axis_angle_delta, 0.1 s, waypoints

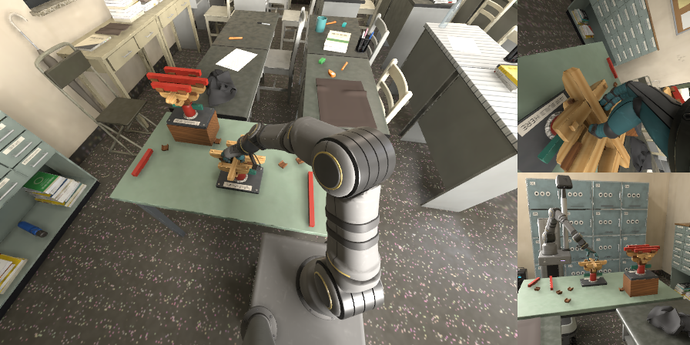R 423 337 178, 28 1 -96, -7 100 -1, 38, tips 11 15 104, 17 65 105, 3 65 105. Base. Head 10 57. Camera 9 172 763, 54 9 -84, 17 -98 0

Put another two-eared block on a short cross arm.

position: 0.4 -0.6 2.9; gripper: 4.6; thumb: 0.2 -0.4 0.0; index: 0.0 0.3 0.0; middle: 0.1 0.3 0.0
head: -0.2 0.0
